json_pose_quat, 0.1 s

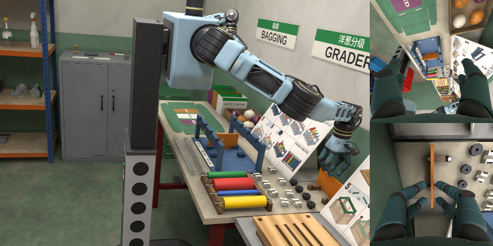R 563 -238 98, 0 0 -100, -100 -3 0, 17, tips 19 -17 131, 19 17 131, -19 17 131, -19 -17 131. L 334 369 360, -8 -38 -92, 98 -21 0, 112, tips 19 66 131, 19 -66 131, -19 -66 131, -19 66 131. Base. Camera -218 -1153 620, 22 91 -35, 98 -20 10
{"right": {"position": [0.563, -0.238, 0.098], "rotation": [0.001, -0.717, 0.697, 0.002], "gripper": 0.017, "thumb": [0.019, -0.017, 0.131], "index": [0.019, 0.017, 0.131], "middle": [-0.019, 0.017, 0.131], "ring": [-0.019, -0.017, 0.131]}, "left": {"position": [0.334, 0.369, 0.360], "rotation": [0.127, 0.761, 0.617, -0.155], "gripper": 0.112, "thumb": [0.019, 0.066, 0.131], "index": [0.019, -0.066, 0.131], "middle": [-0.019, -0.066, 0.131], "ring": [-0.019, 0.066, 0.131]}, "base": [0.000, 0.000, 0.000]}

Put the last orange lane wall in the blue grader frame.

{"right": {"position": [0.561, -0.238, 0.076], "ring": [-0.019, -0.018, 0.131]}}
